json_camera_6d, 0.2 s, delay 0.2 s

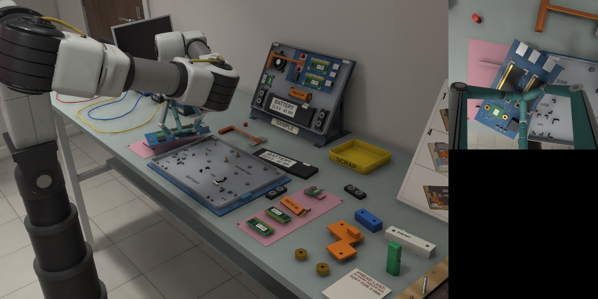R -128 -30 1502, 9 88 46, 31 42 -86, 0, tips 0 -7 166, 4 2 166, -4 2 167. Base. Camera 680, -8 -88 -46
{"arm": {"position": [-0.128, -0.030, 1.502], "rotation": [0.948, -0.219, 0.232, 0.306, 0.416, -0.857], "gripper": 0.000, "thumb": [0.000, -0.007, 0.166], "index": [0.004, 0.002, 0.166], "middle": [-0.004, 0.002, 0.167]}, "base": [0.000, 0.000, 0.000]}

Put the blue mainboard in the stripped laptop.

{"arm": {"position": [-0.041, 0.004, 1.410], "rotation": [0.940, 0.071, -0.334, -0.327, 0.474, -0.818], "gripper": 0.000, "thumb": [0.000, 0.000, 0.162], "index": [-0.006, -0.004, 0.160], "middle": [0.007, -0.004, 0.160]}, "base": [0.000, 0.000, 0.000]}
